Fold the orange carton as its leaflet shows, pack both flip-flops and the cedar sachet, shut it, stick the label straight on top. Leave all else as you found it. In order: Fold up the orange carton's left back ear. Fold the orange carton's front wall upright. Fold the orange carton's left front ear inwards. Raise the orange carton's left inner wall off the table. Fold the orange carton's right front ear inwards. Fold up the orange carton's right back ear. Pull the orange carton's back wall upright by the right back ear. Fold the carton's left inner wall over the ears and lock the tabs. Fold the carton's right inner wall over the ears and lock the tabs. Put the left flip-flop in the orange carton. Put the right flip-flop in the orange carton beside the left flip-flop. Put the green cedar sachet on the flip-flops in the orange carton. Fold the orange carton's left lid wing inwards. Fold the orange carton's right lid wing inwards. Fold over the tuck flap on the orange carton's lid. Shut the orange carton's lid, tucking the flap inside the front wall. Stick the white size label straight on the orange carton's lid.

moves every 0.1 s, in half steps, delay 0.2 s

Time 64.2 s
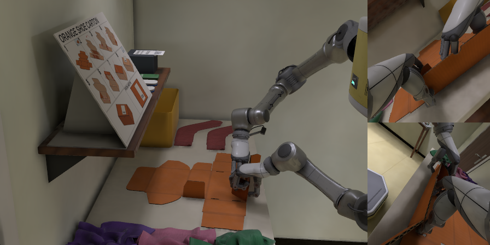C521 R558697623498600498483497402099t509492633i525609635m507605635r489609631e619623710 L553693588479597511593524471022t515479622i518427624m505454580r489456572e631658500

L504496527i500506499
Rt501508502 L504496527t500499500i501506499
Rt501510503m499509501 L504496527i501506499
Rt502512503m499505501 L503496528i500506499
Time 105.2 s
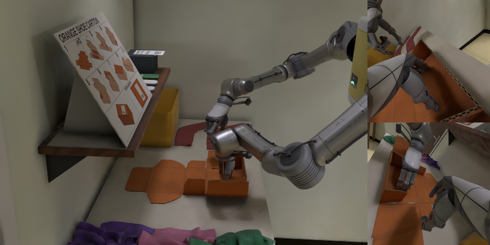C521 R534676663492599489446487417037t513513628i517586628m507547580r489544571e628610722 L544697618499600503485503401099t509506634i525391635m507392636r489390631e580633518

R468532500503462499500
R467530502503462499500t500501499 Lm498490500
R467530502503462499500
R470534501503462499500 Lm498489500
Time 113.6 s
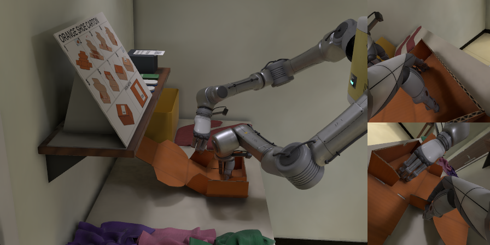C521 R520684651479598502492500400000t518540622i520554624m507547574r489544565e606616708 L544697619499600503486503401102t509508633i525391635m507389635r489390631e581633519

R559510494501500513500t501517493m500500497
R551516496500500510500t501517493m500501497r500501498
R541518496500498507500t501517493 Lm500516502
R529516496499500504500t501517493r500502499 Lt502487502
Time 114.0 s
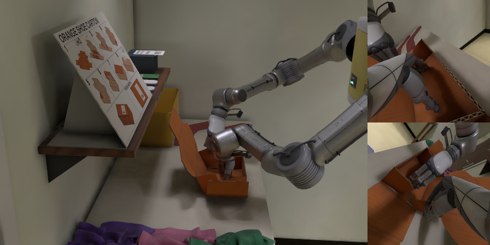C521 R531684650469595502492500400000t518540622i520554624m507547570r489545561e619617715 L544697619499600503486503401102t509508633i525391635m507390635r489390631e581633519

R524514497501500503500t501517492m500501499 Lm500517502
R517512497t501517492
Rt501517492i504482487 Lt502486503
Rt501517493 Lm500517502
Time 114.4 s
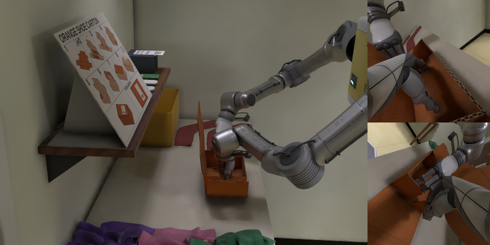C521 R536687649465594502493500400000t518540622i520553623m507549568r489547560e626619716 L544697619499600503486503401102t509508633i525391635m507390635r489390631e581633519

Rt501517493 Lm500518502
Rt501517493 Lt502487503m500516503r500501500
Rt501517493 L502522489t501492501i500504500m500509501r500504500
R506504499t501517493 L502512489t501491500i500507500r500508500
Rt501517493 L504500491t502489500i500510500m500513500r500510500
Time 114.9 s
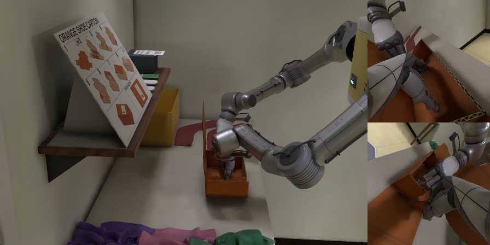C521 R537687649465594502493500400000t518540622i520553623m507549568r489547560e626619716 L544697619499600503486503401101t509507634i525391635m507390635r489391631e581633519

R506504499t501517493 L503484492t502487501i500510500r500511500
Rt501517493 L503458492496498499500t502489500i500511500m500512500r500511500
Rt501517493 L504428491498496499500t502490500i500511500m500508500r500511500
Rt501517493 L503408488500494500500t502489500i500511500m500509500r500510500
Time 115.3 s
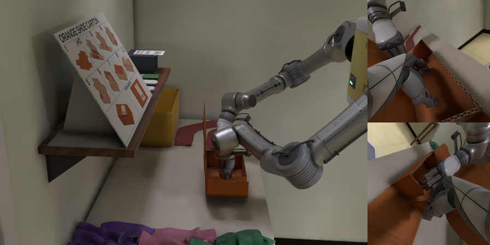C521 R537687649465594502493500400000t518540622i520553623m507549568r489547560e626619716 L544695618500600500486500401077t511495634i525404636m507401635r489403631e580632518

Rt501517493 L501398484500492500500t502489500i500511500m500511500r500510500
Rt501517493 L499404473503492499500t502490500i500511500m500511500r500511500
Rt501517493 L496418456506494499500t501491500i500511500m500511500r500511500
Rt501517493 L494440431511496498500t501491500i500505500m500511500r500505500
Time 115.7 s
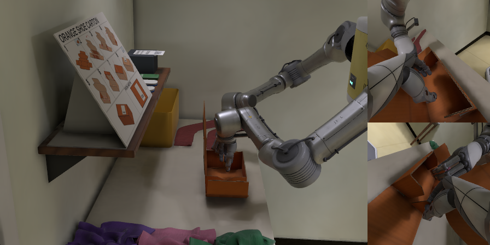C521 R537687649465594502493500400000t518540622i520553623m507549568r489547560e627619716 L544676615500600500491500400051t513482634i525418636m506413635r489417631e577628512

Rt501517493 L491460407518498498500t501492500i500505500m500510500r500504500
Rt501517493 L488472393521500497500t500495499i500505499m500501500r500503500
Rt501517493 L486476389521500497500t501485496i499513497m500503499
Rt501517493 L486476392521500497500t500500501i500501500m500502500
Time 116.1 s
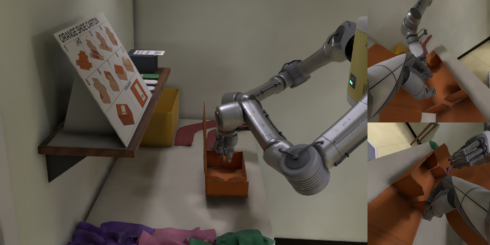C521 R537687649465594502493499400000t518540622i520553623m507549568r489547560e627619716 L542664600500600510493510401030t515472634i525426636m506426635r489425631e578625497

Rt501517493 L486476392523502498500t499499500i500500501m500502500
Rt501517493 L488482396524502497500t500492498i500503499m500504499
Rt501517493 L490492404527500496500t500503500i500497500m500501500
Rt501517493 L493508418531500497500t499505501
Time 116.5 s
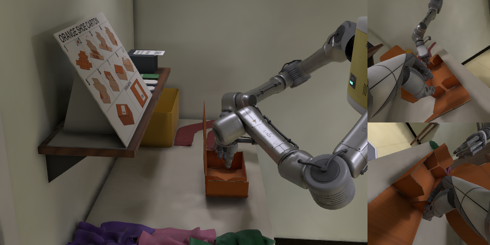C521 R537687649465594502493499400000t518540622i520553623m507549568r489547560e627619716 L539659579501597525493525404023t516468633i525431635m506427635r489427631e586622476

Rt501517493 L494520431536500497500m500499501
Rt501517493 L497524440536500497500
Rt501517493 L499524448532500495500
Rt501517493 L499516466522500496500
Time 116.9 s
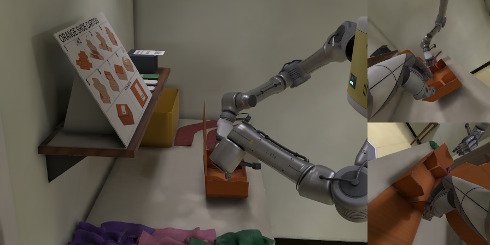C521 R537687649465594502493500400000t518540622i520553623m507549568r489547560e627619716 L537660563503588547493547412026t515470634i525428635m506428635r489427631e598624465

Rt501517493 L500508486510500500500
Rt501517493
Rt501517493
Rt500517493
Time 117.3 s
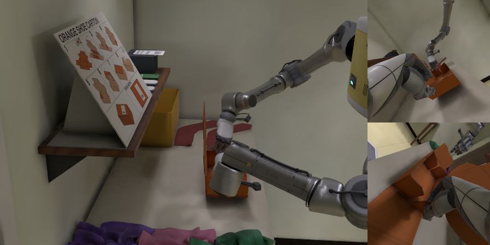C521 R537687649465594502493500400000t518540622i520553623m507549568r489547560e627619716 L536663558504581559494559419026t515471634i525428635m506428635r489427631e604629465

Rt500517493
Rt500517493
Rt500517493 L501498498
Rt500517493 L501506496501502498500
Rt500517493 L500536490506502499500
Rt500517493 L501566488510500500500
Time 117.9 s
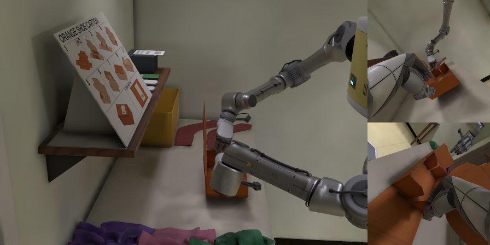C521 R537687649465594502493500400000t518540622i520553623m507549568r489547560e627619716 L537663558504581558494558419026t515471634i525428635m506428635r489427631e604629465

Rt500517493 L503580499510500500500
Rt500517493 L503578517508500498500
Rt500517493 L503576531506500499500
Rt500517493 L504572537504500501500
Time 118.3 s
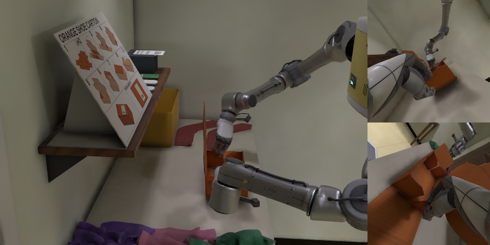C521 R537687649465594502493500400000t518540622i520553623m507549568r489547560e627619716 L536674557505578563494563423026t515471634i525428635m506428635r489427631e606634470

Rt500517493 L505556539504500501500
Rt500517493 L505536542e489514538
Rt500517493 L504508541502500501500e490506522
Rt500517493 L504486541504500501500e494504515
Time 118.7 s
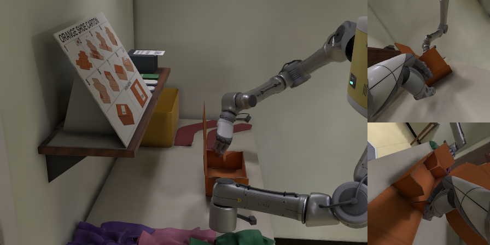C521 R537687649465594502493500400000t518540622i520553623m507549568r489547560e627619716 L537689564506574567494567426026t515471634i525428635m506428635r489427631e605641481

Rt500517493 L505470539507498500500e497504512
Rt500517493 L505464542510500500500
Rt500517493 L504466544510500500500
Rt500517493 L505470547510500500500
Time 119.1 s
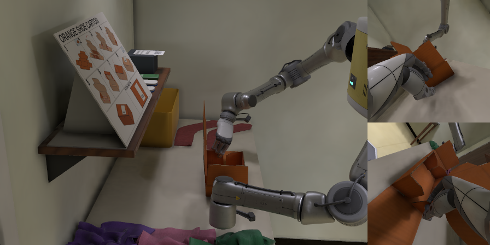C521 R537687649465594502493500400000t518540622i520553623m507549568r489547560e627619716 L538687574506572569495570429026t515471634i525428635m506429635r489427631e604642485

Rt500517493 L504474544507500500500
Rt500517493 L505474539507500500500
Rt500517493 L504474534
Rt500517493 L503478531
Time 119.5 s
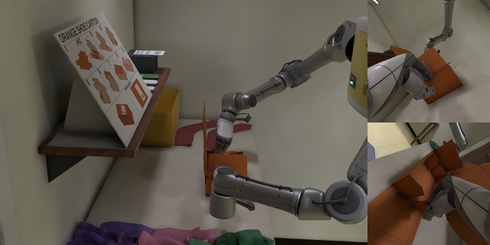C521 R537687649465594502493500400000t518540622i520553623m507549568r489547560e627619716 L538682583506568573495574433026t515471634i525428635m506429635r489427631e604644489

Rt500517493 L503486531494500501500
Rt500517493 L504494534486500500500i501499501
Rt500517493 L499504533474500502500i501498501
Rt500517493 L497512529466500504500m500497502e458470494
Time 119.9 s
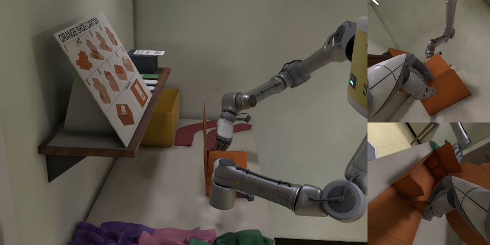C521 R537687649465594502493500400000t518540622i520553623m507549568r489547560e627619716 L539677589506567574495574433025t515471634i524430635m506430635r489427631e603644491

Rt500517493 L496516524462500503500m500495503
Rt500517493 L499516516460498502500
Rt500517493 L500514510459498504500m500499501
Rt500517493 L502512508459500504500
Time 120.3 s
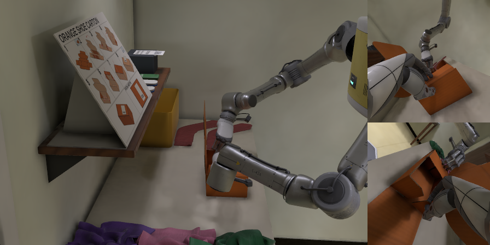C521 R537687649465594502492500400000t518540622i520553623m507549568r489547560e627619716 L538679595505581558494558419027t515471634i525428636m506427635r489427631e595639490

Rt500517493 L502514508461500505500i499501500m500501500
Rt500518493 L503518507462500506500
Rt500518493 L504522505466498508500m500502500
Rt500517493 L504520505474498514500i500502500
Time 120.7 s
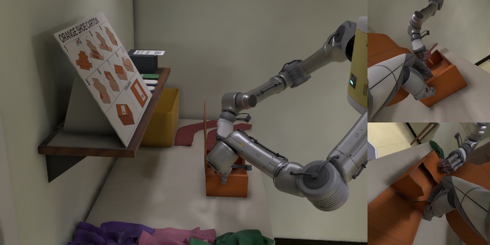C521 R537687649465594502492500400000t518540622i520553623m507549568r489547560e627619716 L538682596503595532493533406028t515471634i525427636m506426636r489427631e587632490

Rt500517493 L506518502485496526500
Rt500517493 L508516498494496534500t500499500m500502499
Rt500518493 L508516498499496538500
Rt500518493 L507514497502496540500i500502499
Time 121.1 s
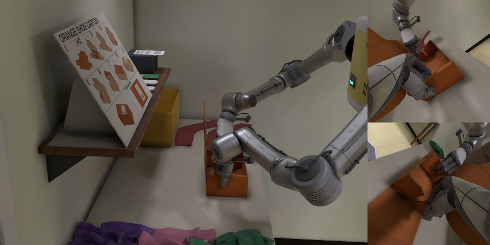C521 R537687649465594502492500400000t518540621i520553623m507549568r489547560e627619716 L538687597489598513493513401028t515471634i525428636m506428636r489427631e587633492

Rt500518493 L504510498502498540500
Rt500518493 L502508497502498540500
Rt500518493 L501506498502500540500m500499500
Rt500518493 L499504497504500541500
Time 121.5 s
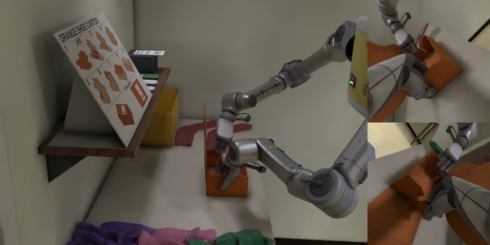C521 R537687649465594502492500400000t518540622i520553623m507549568r489547560e627619716 L538689597466593513492511401026t515471634i525429635m506429635r489427631e596640491

Rt500518493 L497504498502500540500
Rt500518493 L497504498503500536500t500498500
Rt500518493 Lt500497500
Rt500518493 L499500497502500508500
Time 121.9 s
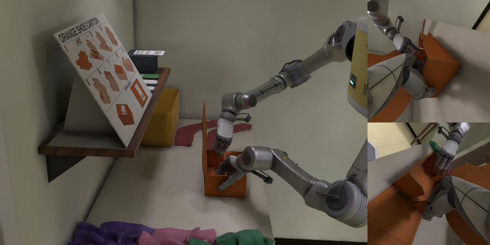C521 R537687649465594502492500400000t518540622i520553623m507549568r489547560e627619716 L536689597439578515489510401028t515472634i525429635m506428635r489427631e611649493

Rt500518493 Lt501496499i500501500
Rt500518493
Rt500518493 Li500499500m500501500
Rt500518493 L501502498t500498500m500504500r500504500
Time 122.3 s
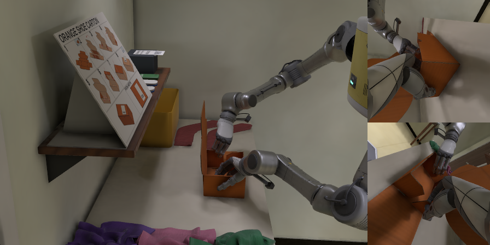C521 R537687649465594502492500400000t518540622i520553623m507549568r489547560e627619716 L536689597434574516488510401028t515472635i525428635m506428635r489427631e613650493

Rt500518493 L501502496t500499500m500505500
Rt500518493 L502502494i500499500m500505500r500505500
Rt500518493 Lt500496499i500501500m500501500r500504500
Rt500518493i504483488 L501502496t501485496i499507498m500503498
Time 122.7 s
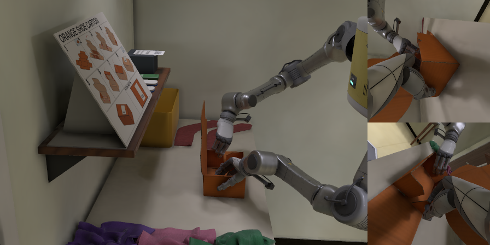C521 R537687649465594502492500400000t518540622i520553623m507549568r489547560e627619716 L536690597434574516488510401027t515472635i525427635m506431635r489430631e613650493

Rt500518493 Lt502476493i499513497m500506497
Rt500518493 Lt503473491i498514496m500508497
Rt500518493 L503498499t502476491i499511497m500507497
Rt500518492 L501500498t502476491i499512496m499509497r500501500
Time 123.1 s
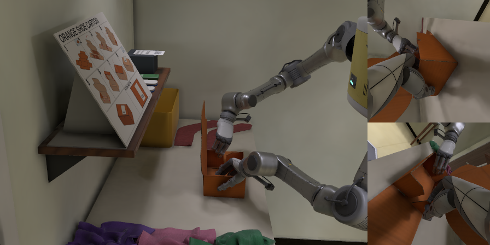C521 R537687649465594502492500400000t518540622i520553623m507549568r489547560e626619716 L536690596434574515488510401019t516467633i525431634m507433635r489434631e613650492

Rt500518492 L502502497t501476491
Rt500518493 Lt501477492
Rt500518493 Lt501477491i498513496
Rt500518493 Lt501477491
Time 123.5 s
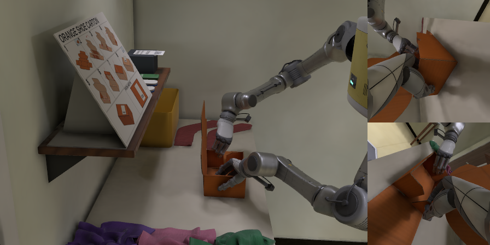C521 R537687649465594502492500400000t518540621i520553623m507549568r489547560e627619716 L536690596434574516488510401017t516465633i525431634m506433635r489434631e613650492

Rt500518492 Lt501477491
Rt500518492 Lt501477491r500501500
Rt500518492 Lt501477491
Rt500518493 Lt500477491
Rt500518493 Lt500477492r500505498
Rt500518493 Lt500477492
Rt500518492 Lt500477491
Rt499518492 Lt500477491r500503499
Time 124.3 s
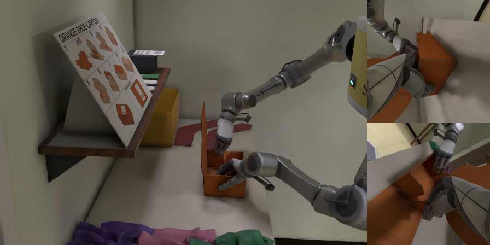C521 R537687649465594502492500400000t518540622i520553623m507549568r489547560e626619716 L536690596434574516488510401017t516465633i524431634m506433635r489435631e613650492

Rt499518492 Lt500477491
Rt499518493 Lt499477491
Rt499518493 Lt499477491
Rt499518493 Lt499477491
R504504498t499518492 L501502496t499477491
R504506498t499518492 L498506496t499477491
R507508497t499518492 L498508496500500500500t498477492
R508508498t499518493 L496510495500502500500t498477492i499512496
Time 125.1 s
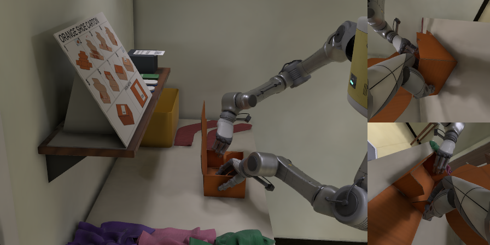C521 R537687649465594502492500400000t518540622i520553623m507549568r489547560e627619716 L536690596434574516488510401017t516465633i524431634m506433635r489436631e613650492

R507508497t499518493 L493514496t498477492
Rt499518493 L493516496499502497500t498477492
Rt499518492 L492518494t502476491m500507497
Rt499518492 L492522494498502499500t502475490
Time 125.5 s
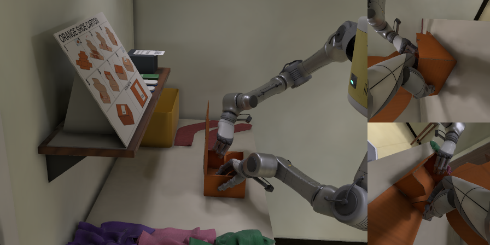C521 R538688649465594502492500400000t518540622i520553623m507549568r489547560e627619716 L535690596434573517486510402017t516465633i524431634m506433635r489436631e612649491

Rt499518492 L492524494t502476491
Rt499518492 L492526494t502476491
Rt499518492 L492528494t502476491
Rt499518492 L492530494t502476491
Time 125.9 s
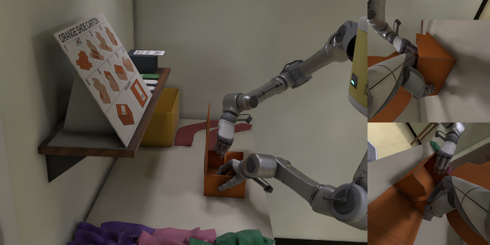C521 R538688649465594502492500400000t518540621i520553623m507549568r489547560e627619716 L535691596434573518484510402016t516464633i524431634m506433634r489436631e610648490

Rt499518492 L492532494t502476491
Rt499518492 L492536494t502476491
Rt499518492 Lt502476491
Rt499518492 L492536494t502476491
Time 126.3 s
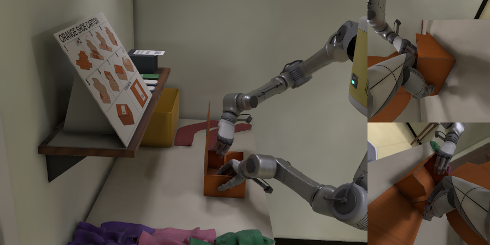C521 R538688649465594502492500400000t518540621i520553623m507549568r489547560e627619716 L535691596434573519484511402017t516465633i524431634m506433634r489436631e611648491

Rt499518492 Lt502476491
Rt499518492 Lt502476491
Rt499518492 Lt502475491
Rt499518492 L492536494t502477492i499511497m500506499
Rt499518492 L492540494t502478493
Rt499518492 L492544494t502479493i500510498r500502500
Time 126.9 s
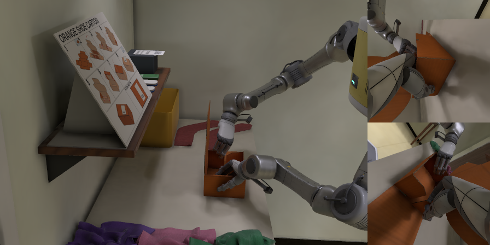C521 R538688649465594502492500400000t518540621i520553623m507549568r489547560e627619716 L535691596434572519484511402017t516465633i524431634m506434634r489436631e611648491

Rt499518493 L493544493t502479493
Rt499518493 L494542491t502480493m500506498
Rt499518492 L496544492t502480494i500510497
Rt499518492 L496544492t502481494
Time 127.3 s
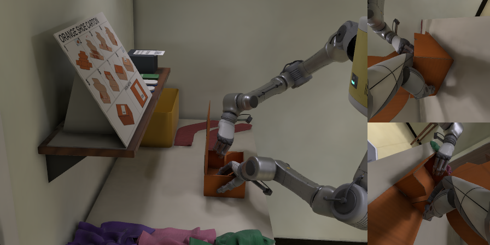C521 R538688649465594502492500400000t518540622i520553623m507549568r489547560e627619716 L535693596434572519484511402019t516466633i524430635m506432635r489435631e611649491

Rt499518492 L496544492t502479494
Rt499518493 L497546491t502479493
Rt499518492 Lt502477492i499512497m501508498
Rt499518492 Lt502476492
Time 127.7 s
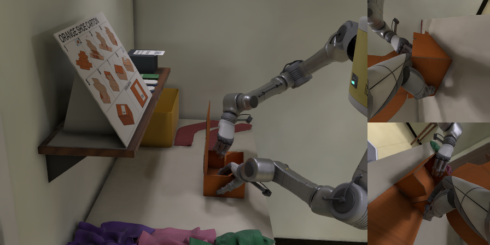C521 R538688649465594502492500400000t518540622i520553623m507549568r489547560e627619716 L535694596435573519484512402020t516467633i524430634m506432634r489435631e610648491

Rt499518492 L497544491t502475492i499513497
Rt499518492 Lt502475492
Rt499518492 L497540491t503469488i499516495m500510497r500505498
Rt499518492 L496532492t504467487i499517494m499511496
Rt499518493 L496522492t504467487
Rt499518493 L496510492497500501500t504467486
